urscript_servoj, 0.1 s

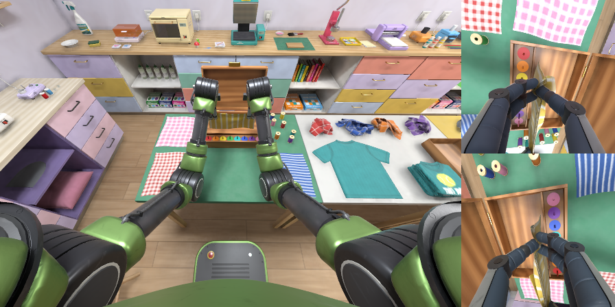R joints -13 38 93 -12 -83 -168, 717 -101 993, 16 0 -99, -99 5 -16, 0, tips 0 -6 145, 12 5 146, -12 5 147. L joints -15 38 93 -12 -83 -167, 716 85 994, 16 0 -99, 99 4 16, 0, tips 0 5 146, 12 -8 147, -12 -7 147. Torso joints 538. Base. Head 0 55. Camera 108 0 1533, 57 0 -82, 0 -100 0
servoj([-0.2286, 0.6607, 1.6312, -0.2027, -1.4524, -2.9279]) # right
rq_move(255) # right
set_thumb([0.000, -0.006, 0.145]) # right
set_index([0.012, 0.005, 0.146]) # right
set_middle([-0.012, 0.005, 0.147]) # right
servoj([-0.2567, 0.6651, 1.6235, -0.2169, -1.4507, -2.9149]) # left
rq_move(255) # left
set_thumb([0.000, 0.005, 0.146]) # left
set_index([0.012, -0.008, 0.147]) # left
set_middle([-0.012, -0.007, 0.147]) # left
set_torso([0.538])
set_base([0.000, 0.000, 0.0000])
set_head([-0.0016, 0.9615])

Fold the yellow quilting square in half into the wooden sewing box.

servoj([-0.2127, 0.7242, 1.4940, -0.1962, -1.3651, -2.9238]) # right
set_thumb([0.000, 0.025, 0.122]) # right
set_index([0.012, -0.021, 0.131]) # right
set_middle([-0.012, -0.023, 0.131]) # right
servoj([-0.2440, 0.7316, 1.4825, -0.2190, -1.3607, -2.9131]) # left
set_thumb([0.000, -0.029, 0.122]) # left
set_index([0.012, 0.019, 0.131]) # left
set_middle([-0.012, 0.020, 0.132]) # left
set_base([0.000, 0.000, -0.0004])
set_head([-0.0025, 0.9602])
